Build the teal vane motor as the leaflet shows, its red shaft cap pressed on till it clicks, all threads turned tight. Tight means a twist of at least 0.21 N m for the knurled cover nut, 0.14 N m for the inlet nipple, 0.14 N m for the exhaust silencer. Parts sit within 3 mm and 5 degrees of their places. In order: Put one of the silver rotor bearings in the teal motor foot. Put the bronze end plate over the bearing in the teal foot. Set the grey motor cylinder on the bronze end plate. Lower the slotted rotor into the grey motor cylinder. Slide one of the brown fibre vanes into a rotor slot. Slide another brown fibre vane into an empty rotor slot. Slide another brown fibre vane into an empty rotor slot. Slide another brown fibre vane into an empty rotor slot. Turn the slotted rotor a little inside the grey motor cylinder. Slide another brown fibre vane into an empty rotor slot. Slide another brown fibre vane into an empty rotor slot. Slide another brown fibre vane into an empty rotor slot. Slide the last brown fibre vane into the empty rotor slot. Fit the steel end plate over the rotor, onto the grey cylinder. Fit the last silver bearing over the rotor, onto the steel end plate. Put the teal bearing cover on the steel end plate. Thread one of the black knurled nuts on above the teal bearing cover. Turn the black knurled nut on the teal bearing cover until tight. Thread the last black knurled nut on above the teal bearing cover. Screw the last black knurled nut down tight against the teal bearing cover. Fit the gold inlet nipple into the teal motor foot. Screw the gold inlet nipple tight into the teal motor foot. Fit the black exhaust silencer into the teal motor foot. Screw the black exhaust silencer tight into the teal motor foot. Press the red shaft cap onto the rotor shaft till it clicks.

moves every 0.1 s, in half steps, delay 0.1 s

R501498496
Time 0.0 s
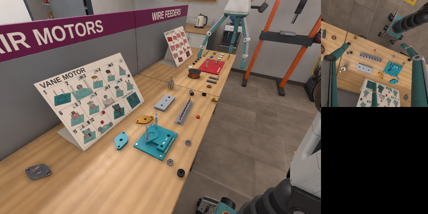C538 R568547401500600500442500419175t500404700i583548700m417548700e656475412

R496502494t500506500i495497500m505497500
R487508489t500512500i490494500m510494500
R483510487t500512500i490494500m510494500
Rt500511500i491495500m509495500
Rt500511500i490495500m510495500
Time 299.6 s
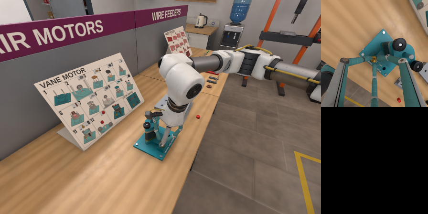C538 R509615348483597515512487598020t500484700i514508699m486508699e589548393

R501498498527338474500
R501498498527340474500
R501498498527340474500t500503500i498499500m502499500
R501500496527338474500t500505500i496498500m504498500e505480504
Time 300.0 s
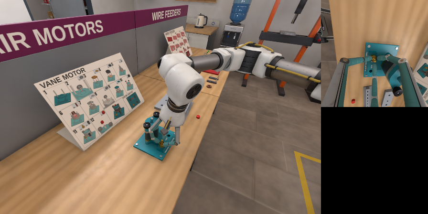C538 R508615348484597515431478569020t500484700i514508699m486508699e589545393

R501500496526346476500t500505500m504498500
R501500496520386482500t500505500i496498500m504497500
R501498498510442491500t500501500i499499500m501499500
R501498498497522503500t500505498i494496498m506497498
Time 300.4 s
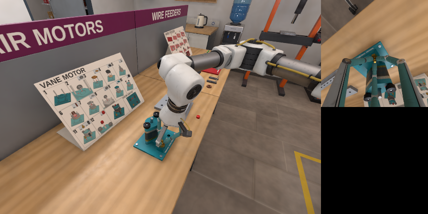C538 R509615348484597516401484493010t500489700i510506699m490506699e589542393

R501498498484588513500t500508496i490493495m511494495
R501498498477632521500t500509496i489493495
R501498496476652525500
R501498496475658527500i488495495m508493496
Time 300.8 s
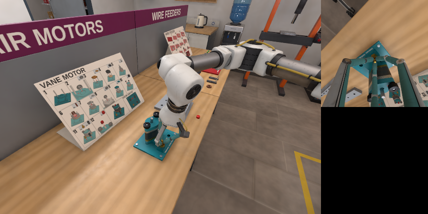C538 R509615348484598515404481520006t500491698i510504699m493505698e589543393

R500498496475660527500i487495495e504516501
R499498497473662526500i486495494m508492496
R499498497473662526500t500509497
R499498497473662526500m508492496
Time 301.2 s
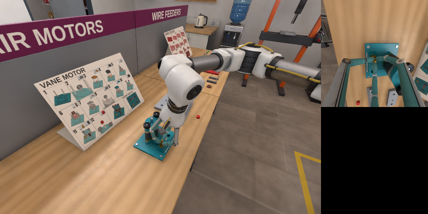C538 R509616348484597515456479587006t500491698i509505699m493505698e589546393

R501498498475662527500
R500496500475662527500
R500496500475662527500
R500496500473662526500
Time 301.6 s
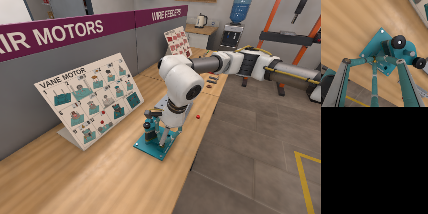C538 R509616348484598515542493590006t500491698i509505699m493505698e589549393

R500496500473662526500
R500496500473662526500e503520499
R501496498476662525500i487495495m506492497
R501498498476662525500
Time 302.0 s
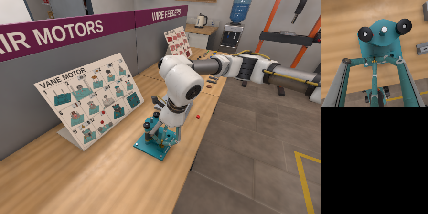C538 R509616348484598515596512525005t500490699i508505698m493505698e589553392

R501498498476662525500
R501496498475662527500
R501496498475662527500
R501496498475662527500i489494495m507492497
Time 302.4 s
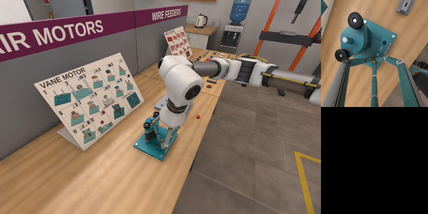C538 R508616348484598515578522441005t500490699i508505698m492504698e589557392

R501496498473662526500
R501496498473662526500
R501496498473662526500i490494496m509491496
R501498498473662526500e501530492
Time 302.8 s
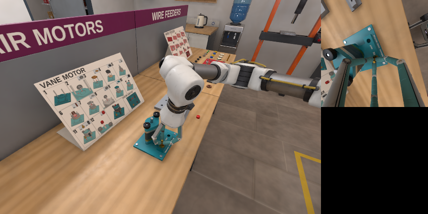C538 R508616348484598515501515401006t500491699i507505697m491504699e589562391

R501498498476654525500
R501498498483614517500
hold
hold
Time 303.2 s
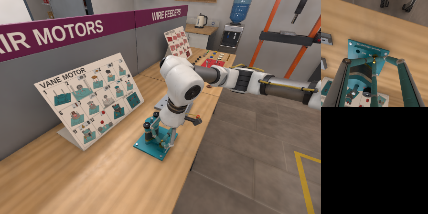C538 R508616348484598515427498431005t500491698i508504697m491504699e589567389

R501496498499508502500
Ri490496497m510491495
hold
Rt500507498i492497498m507493497
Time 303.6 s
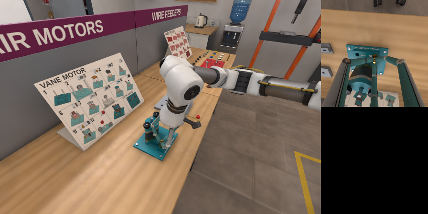C538 R508616348484598515420496441005t500491698i508504697m491504699e588568389

Rt500502499i497499499m502498499
R501494498503492499500t500499500i501500500m499500500
R501494498509452493500t500499500i501500500m499501500
R501494498516404485500t500498500i501500500m498501500
R501496498523366479500t500498500i501500500m498501500
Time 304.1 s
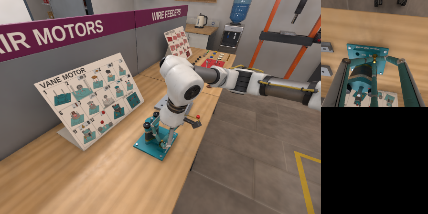C538 R508616348484597515423497436009t500489699i510505698m490504699e588567389

R501496498524348475500t500498500i501501499
R501498498526342476500
R501498496526340476500
R501498496526338476500
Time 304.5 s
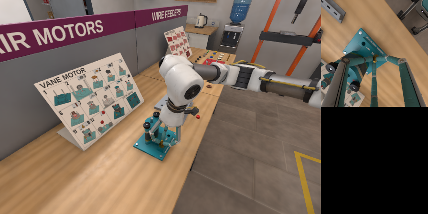C538 R508615348484597515488514402013t500487699i511506698m488505699e589562390

R501496496527338474500t500499500i500500501m498501500
R501496498527338474500t500498500i501501501m498502500
R501498498527340474500t500498500i502501501m498502500
R503498499527340474500t500498501i502501501
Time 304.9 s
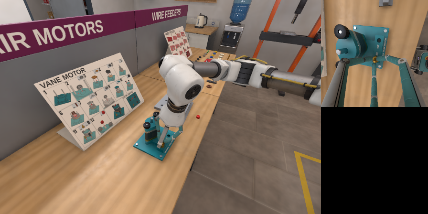C538 R508615348484597515569522431016t500486699i512507698m487506699e589558391

R503498497527338474500
R501496496526338476500m500501500e504472506
R501498496526338476500
R501496498526338476500
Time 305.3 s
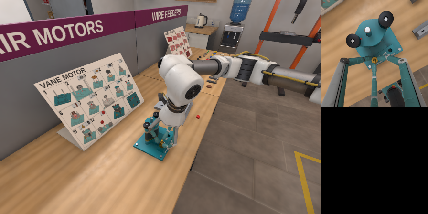C538 R508615348484598515598514513019t500484700i514508699m486508699e589554392

R501498496527338474500
R501498498527338474500
R501498498527338474500
R501496498527338474500
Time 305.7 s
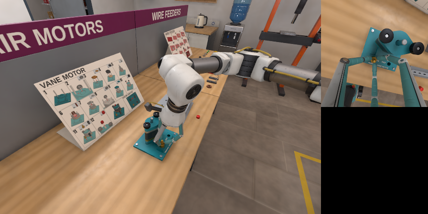C538 R508615348484597515553495585019t500484700i514508699m486508699e589550393

R501496496527340474500
R501498496526340476500
R501498496526338476500e505476504
R501500498527338474500
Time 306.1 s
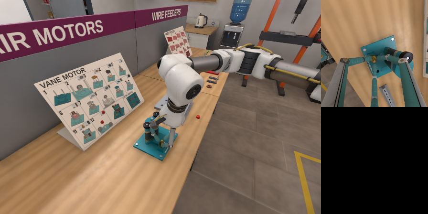C538 R508615348484597516469480593019t500484700i514508699m486508699e589547393

R501498498527338474500t500503500i498499500m502499500
R501500498527340474500t500506500i497498500m504497500
R501500498526348476500t500506500i496498500
R501500498520388482500t500505499i496498500m504497500
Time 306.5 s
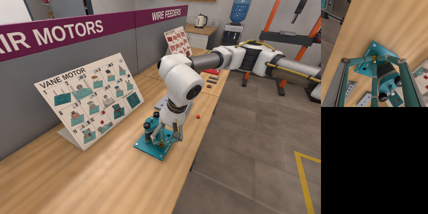C538 R508615348483597515407479531015t500487700i512507699m488507699e589543393

R501500498510442491500t500500499i497498500m503498500
R501498498497520503500t500505498i497498498m504498498
R501498498484586513500t500509497i492495496m508496496
R501498498477632521500t500513496i488492495m512494495
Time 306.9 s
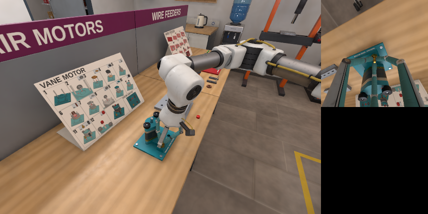C538 R508616348483597515402485488008t500489699i509506699m491504699e589542393

R501498496474652524500t500511496m511493495
R500498496474658524500i487493495m509492496e502516501
R500498496475660527500t500510497
R497498497475662527500i486494494
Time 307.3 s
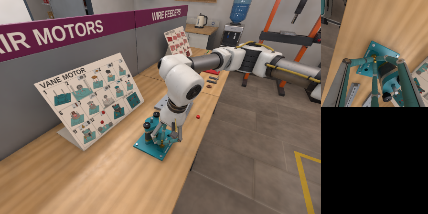C538 R509616348484598515422478559006t500491698i510505699m494505698e589545393

R497498497475662527500
R496498499473662526500
R498496499473662526500
R498496499475662527500
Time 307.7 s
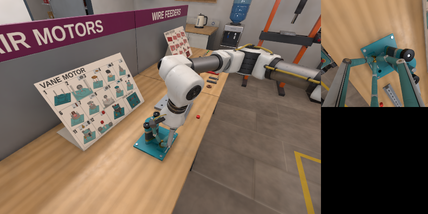C538 R509616348484598515488483598006t500491699i509505699m493504698e589548393

R498496499475662527500
R498498499475662527500
R498498499475662527500e504520500
R500496500475662527500
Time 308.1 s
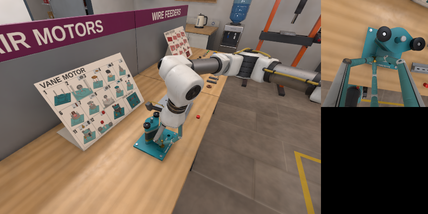C538 R509616348484598515576503565005t500491699i509505699m493504698e589552393

R500496500475662527500
R500498500475662527500
R500498500475662527500
R500498500474662524500
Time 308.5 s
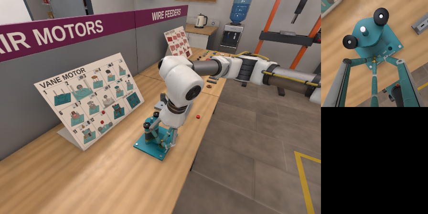C538 R508616348484598515596519482005t500491699i508505698m493504698e589555392

R500496500474662524500
R500496500474662524500i489493495m508493497
R503496499475662527500
R503498499475662527500m510492495e502528494
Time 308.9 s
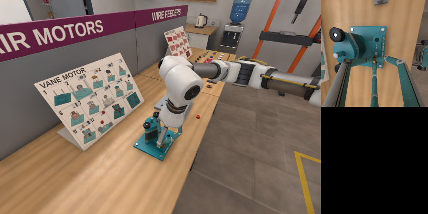C538 R508616348484598515544521413005t500491699i508505698m492505699e589560391

R501498498475662527500
R501498498473662526500
R501498498474654524500
R501498498480614518500
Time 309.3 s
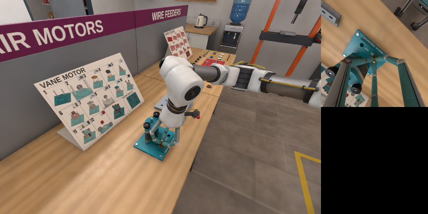C538 R508616348484597515458507409005t500492699i509504697m492505699e589565390

R501498498489566511500i488496496m510491495
hold
hold
hold
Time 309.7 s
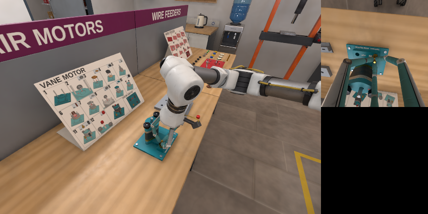C538 R508616348484598515420496440005t500492699i509504697m492505699e589568389

hold
R501494498t500507497i491498497m507493496
R499494497503492499500t500502499i497499499m502498499
R499492497509454493500t500499500i501500500m499500500
R501494496516408485500t500499500i501500500m499501500
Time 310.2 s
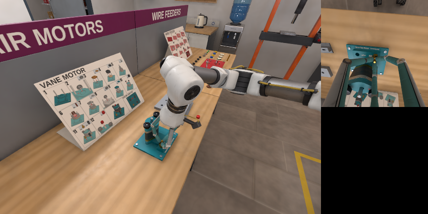C538 R508616348484598515421496439007t500491699i510505698m492505699e589568389

R501494496522372481500t500499500i501500500m498501500
R501496498524354477500t500498500i501500500m498502500
R501498498526348476500t500497500i502501500m497502500
R501498498526344476500
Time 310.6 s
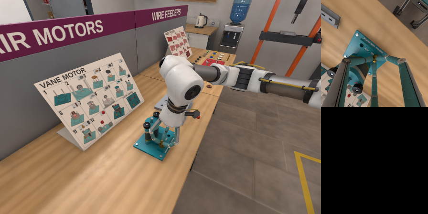C538 R508616348484597515475511404012t500488699i512506698m489506699e589564390

R501498498526344476500t500498500m498501500
R501496496526344476500t500498500i501501501
R503498497526344476500t500498500m499501500
R501498496526344476500i500501501m499501500
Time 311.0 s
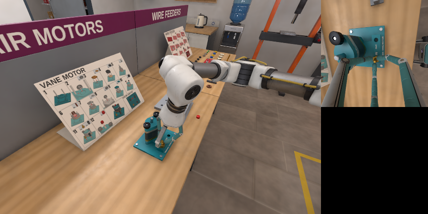C538 R508616348483597516556522420017t500485699i514507699m487508699e589559391

R501498498526344476500t500499500e503468508
R501496498527344474500i500501500
R501496498527344474500
R503496497527344474500
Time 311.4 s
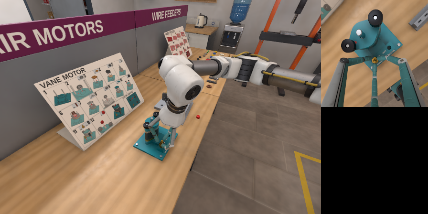C538 R508616348484597516598518493019t500484699i514508699m486508699e589555392

R501498498524344475500
R501498498524344475500
R501498498524344475500
R501498496526344476500
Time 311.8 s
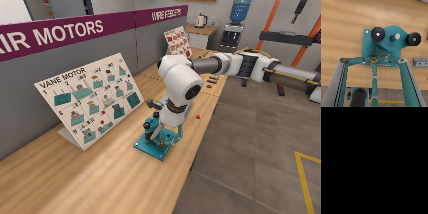C538 R508616348484597515571501571019t500484699i514508699m486508699e589551393

R501498496526344476500
R501496496526344476500
R501498498524344475500
R501496498524344475500
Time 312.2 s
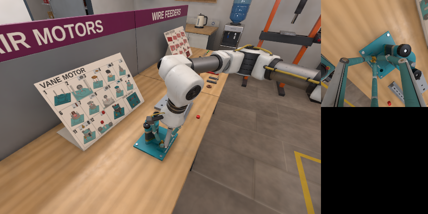C538 R508616348484597516493483598019t500484699i513508699m486508699e589548393

R501498498526344476500e502478501
R501498496526344476500
R501498496526344476500
R501500496526344476500t500503500i499499500m501499500
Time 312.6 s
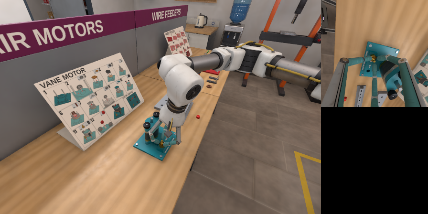C538 R508616348483597515421477557019t500484699i514508699m486508699e589544393

R501500498527344474500t500505500i497498500m503498500
R501500498524352475500t500505500
R501500498520390482500t500505500i497498500m503498500
R501498496510444491500t500501500i497498501m503498501
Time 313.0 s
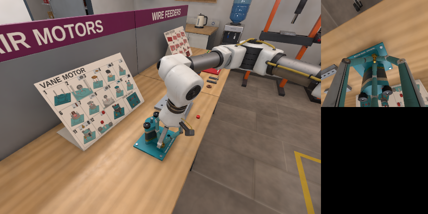C538 R508616348484597515403488477012t500488700i511506699m489507699e589542393

R501498498497520503500t500499500i497498501m503498501
R501498498486584514500t500504498i497498498m503498498
R501500498480628520500t500509497i493495496m507496496
R501498498476648525500i491496496m507496496e507514505
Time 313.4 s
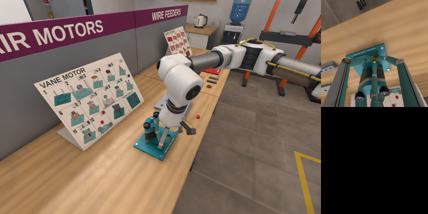C538 R508616348484597515402486486008t500489699i510505699m492505699e589542393

R501498496474654524500
R499498497473656526500i489497496m505494497
R499498497473658526500t500508498i488496496m506493497
R499498497475658527500t500510497i487495495m508492496
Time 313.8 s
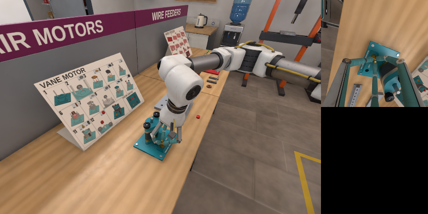C538 R509616348484598515426478564007t500490699i509505699m493505698e589544393

R499498497476658525500i487494495m509493496
R498498499476658525500
R498498499476658525500
R498498499475658527500
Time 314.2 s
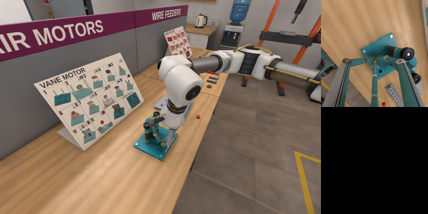C538 R509616348484598515503485599006t500491699i509505699m493505698e589548393

R498496499475658527500e503518499
R498496499475658527500
R498496499476658525500
R498498499476656525500
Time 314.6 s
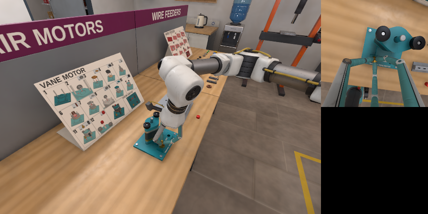C538 R509616348484598515578503563005t500491699i508505699m493505698e589551393

R498496499476656525500
R499498502476658525500t500510496i487495494m507492497
R499496502476658525500
R500498500476658525500
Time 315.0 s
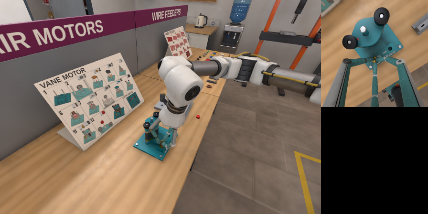C538 R508616348484598515597518482005t500491699i508506699m494506698e589555392

R500498500476658525500e501526496
R500498500476658525500i489494495m507492497
R500496500476658525500
R501496498476658525500
